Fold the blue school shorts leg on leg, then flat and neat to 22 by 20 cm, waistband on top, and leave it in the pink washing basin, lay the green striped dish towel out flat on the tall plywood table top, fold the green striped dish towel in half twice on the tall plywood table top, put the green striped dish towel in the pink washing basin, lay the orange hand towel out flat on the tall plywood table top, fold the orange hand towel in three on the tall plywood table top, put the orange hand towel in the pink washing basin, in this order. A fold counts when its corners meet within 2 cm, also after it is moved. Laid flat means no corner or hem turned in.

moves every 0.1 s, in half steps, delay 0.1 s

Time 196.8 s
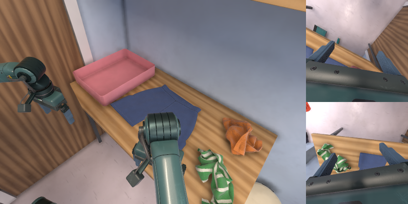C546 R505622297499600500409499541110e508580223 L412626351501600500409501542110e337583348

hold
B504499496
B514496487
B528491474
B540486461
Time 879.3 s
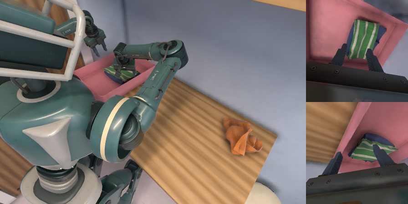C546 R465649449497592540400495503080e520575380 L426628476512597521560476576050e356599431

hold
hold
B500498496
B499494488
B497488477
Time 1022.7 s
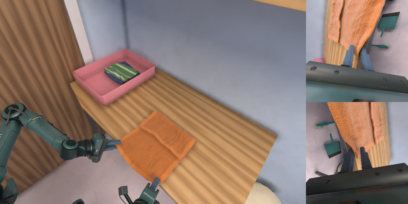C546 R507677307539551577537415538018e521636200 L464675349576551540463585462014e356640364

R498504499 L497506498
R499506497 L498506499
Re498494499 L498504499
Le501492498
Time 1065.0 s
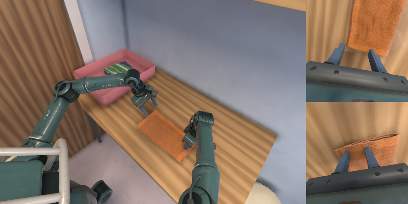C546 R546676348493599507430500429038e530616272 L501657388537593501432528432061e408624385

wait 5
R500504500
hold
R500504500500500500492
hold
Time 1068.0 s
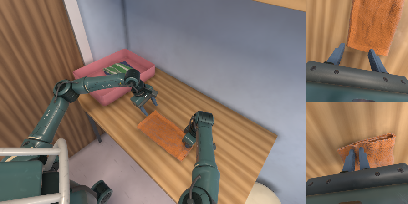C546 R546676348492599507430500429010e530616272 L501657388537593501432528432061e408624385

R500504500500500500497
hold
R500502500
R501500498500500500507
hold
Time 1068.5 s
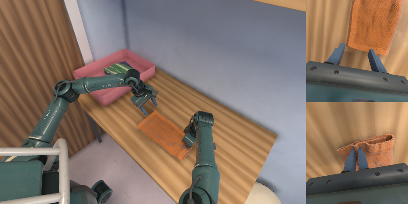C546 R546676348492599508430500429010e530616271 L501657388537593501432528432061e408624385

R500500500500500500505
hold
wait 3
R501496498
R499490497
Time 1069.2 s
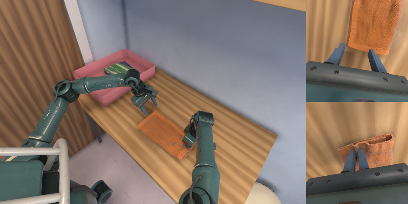C546 R546676348492599508430500429009e530616271 L501657388537593501432528432061e408624385

R499484497
R497480498
R497478498
R497478498
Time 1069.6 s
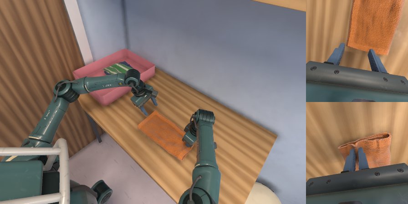C546 R546672348492599508430500429009e530614271 L501657388537593501432528432061e408624385

R498482496
R498488499498500499500
R498494499
R500498500
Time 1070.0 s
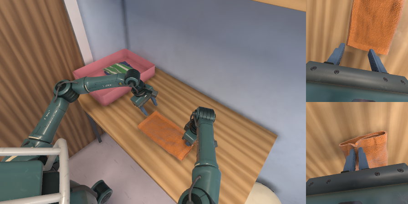C546 R545669347493599507430500429009e529613271 L501657388537593501432528432061e408624385

hold
hold
hold
R502506501
R503512502
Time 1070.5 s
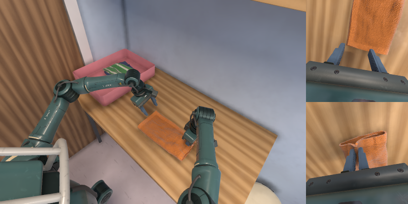C546 R545669347493599507430500429009e529613271 L501657388537593501432528432061e408624385

R502518504
R502520504502500501500
R502520504
R505516503
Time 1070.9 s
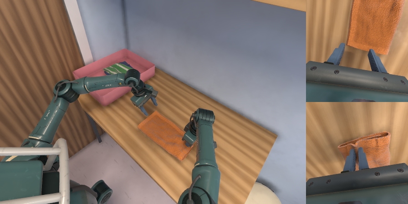C546 R546673348492599508430500429009e530615271 L501657388537593501432528432061e408624385

hold
hold
R499500502
hold
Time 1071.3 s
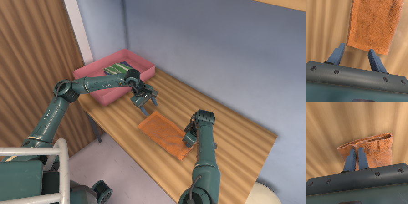C546 R546674348492599508430500429009e530616272 L501657388537593501432528432061e408624385

R500502500
R500504500
R500508500
R500508500
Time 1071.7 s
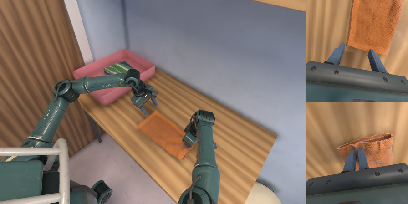C546 R546675348492599508430500429009e530616272 L501657388537593501432528432061e408624385

R500508500
R500510500
R500510500
R500500500
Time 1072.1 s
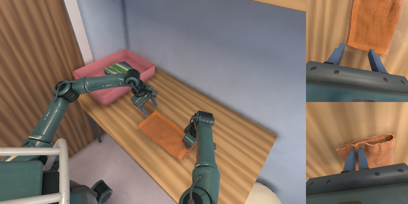C546 R546676348492599508430500429009e530616272 L501657388537593501432528432061e408624385

hold
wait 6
R500504500
hold
R500504500500500500510
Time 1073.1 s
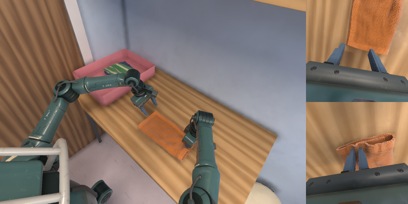C546 R546676348492599508430500429009e530616272 L501657388537593501432528432061e408624385

R501504503500500500505
R502504504500500500504
R502502504
R504504505500500500507
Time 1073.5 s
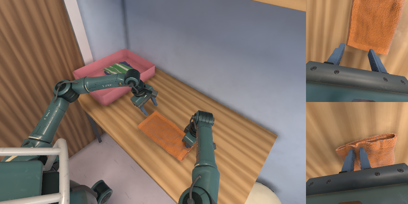C546 R546676349493599508430500429019e530617272 L501657388537593501432528432061e408624385

R504504505
R504504505500500500505
R506504506
R506504506500500500506
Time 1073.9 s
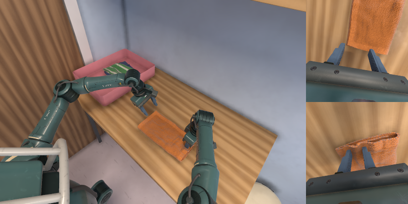C546 R547676350492599508430500429029e530617274 L501657388537593501432528432061e408624385

R504504505
R504504505500500500505
R504504505
R504504505499500502506
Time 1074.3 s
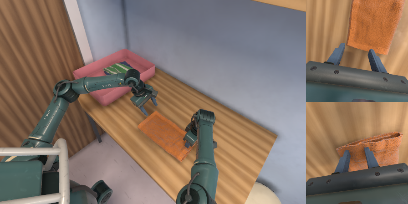C546 R548676350493599508430500429038e529618275 L501657388537593501432528432061e408624385

R506504506
R504506505
hold
R503504502
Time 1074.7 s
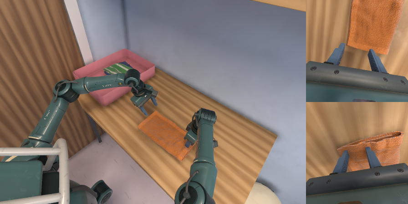C546 R549676351492599507430499429044e529619276 L501657388537593501432528432061e408624385

hold
hold
hold
R503490499500500500503
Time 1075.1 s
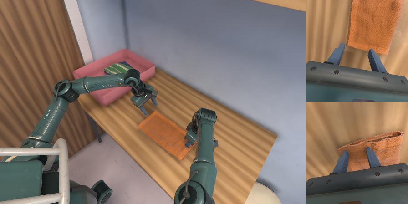C546 R549676351492599507430499429044e529619276 L501657388537593501432528432061e408624385

R504478498502500501514
R503472495509500508500
R505472491517500515517
R507478485523500523500
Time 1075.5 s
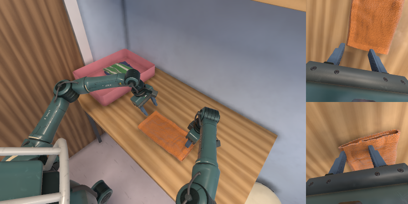C546 R550671350487598513430500429066e531618273 L501657388537593501432528432061e408624385

R504484481527498528521
R504488474529500529500
R504488470527500528522
R504490463527500528500
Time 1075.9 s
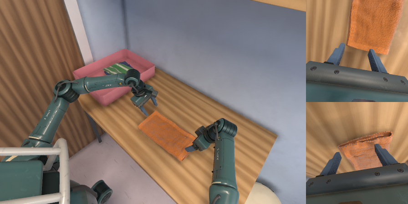C546 R551668345468589532430500429096e539621258 L501657388537593501432528432061e408624385

R505494461527498528514
R504498465522498525500
R502498473516500516500
R499498486508500510500
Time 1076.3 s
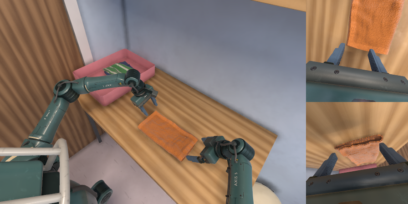C546 R552668338454576546430501429110e545627245 L501657388537593501432528432061e408624385

hold
hold
R499502502
hold
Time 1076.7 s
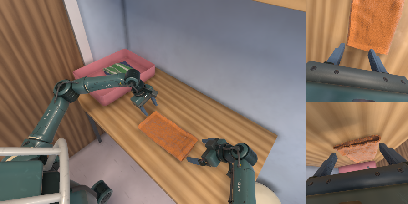C546 R551667337452574547430500428110e545628244 L501657388537593501432528432061e408624385

hold
hold
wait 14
R485500502493500491497
R471502506488500486492
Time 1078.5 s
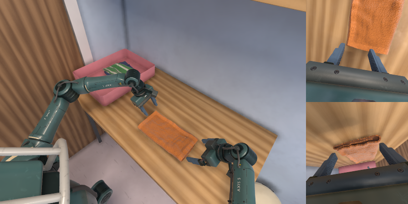C546 R551668338454576546430500428109e545627244 L501657388537593501432528432061e408624385

R457502509481502477500
R455506508477502472494
R455506508475502468500
R465508507475502468495
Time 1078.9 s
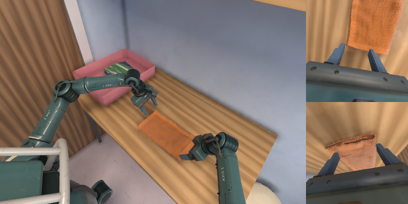C546 R541669340470589533430502429096e541618248 L501657388537593501432528432061e408624385

R476512504474500470500e464452544
R486516501474500473500e466462545
R493520500484502481500
R497526501
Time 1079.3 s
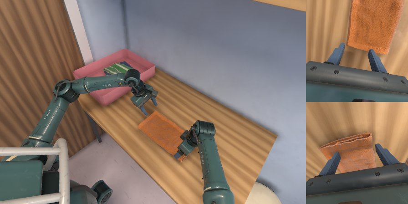C546 R537672340488598517430504429091e535611257 L501657388537593501432528432061e408624385

R502518501
hold
R500500500
hold
hold
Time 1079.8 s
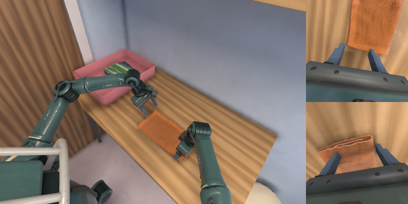C546 R538674340488598517430504429091e535611257 L501657388537593501432528432061e408624385

R500502500
R500506500
R500508500
R498508499499498502500
R497508501
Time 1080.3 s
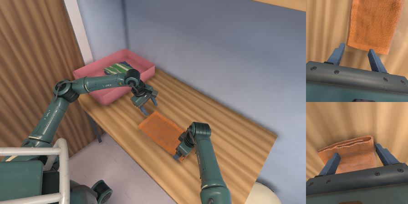C546 R538675340488598517430504429091e535612257 L501657388537593501432528432061e408624385

R499506502502500501500
hold
R501502498500500500500
hold
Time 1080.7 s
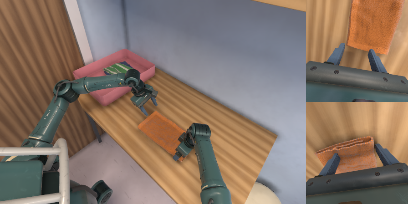C546 R537676340488598517430504428091e536612257 L501657388537593501432528432061e408624385

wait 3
R500502500499500502500
R500504500496500502500
hold
hold
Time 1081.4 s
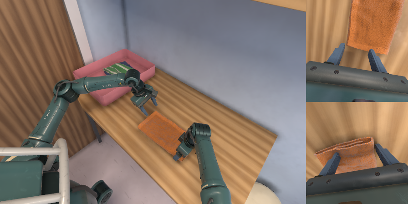C546 R537677340487598516430502428091e536613258 L501657388537593501432528432061e408624385

hold
R502502501499502502496
R503500502498502503500
R504500505498500503493
R504500505496500502500
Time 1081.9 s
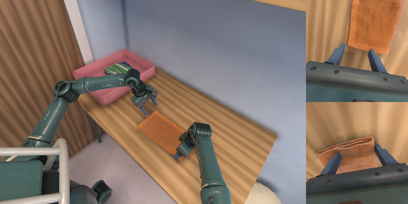C546 R538676341486598516430501429083e536613258 L501657388537593501432528432061e408624385

R502502504496500502493
R504500505
R504502505499500502496
R504500505499500502500
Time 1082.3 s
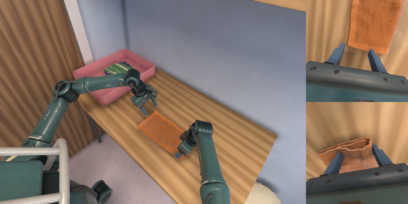C546 R539676342485598514430499429071e535614260 L501657388537593501432528432061e408624385

R502502504498500503496
R504500505
R502502504497500501500
hold
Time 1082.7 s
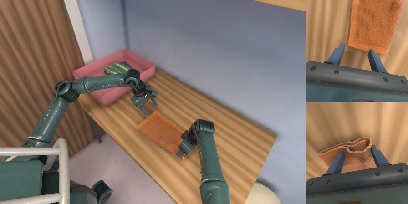C546 R539676343483598513430497429067e535615262 L501657388537593501432528432061e408624385

hold
hold
R502500501503500499504
R502498501509500493500
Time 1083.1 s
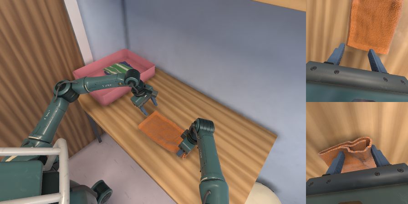C546 R539676343483598513430497429071e535615262 L501657388537593501432528432061e408624385

R502496501512500488503
R502492501516500484500
R502490504519500484504
R502488504519500484500
